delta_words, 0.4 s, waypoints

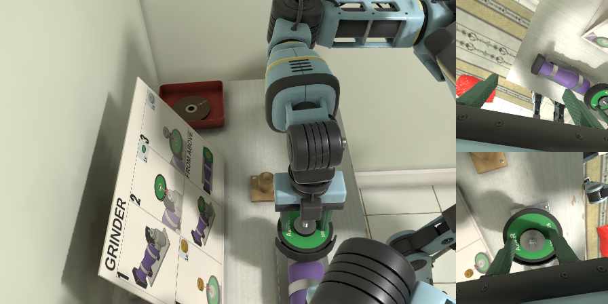R 89 719 457, -1 100 0, 100 1 0, 58. L 86 585 169, 0 100 0, -23 0 97, 110. Base. Camera 840, -5 75 66, 100 7 0

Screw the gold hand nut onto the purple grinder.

R right 4 up 28 away 14 ccw 1 L right 0 B500500500
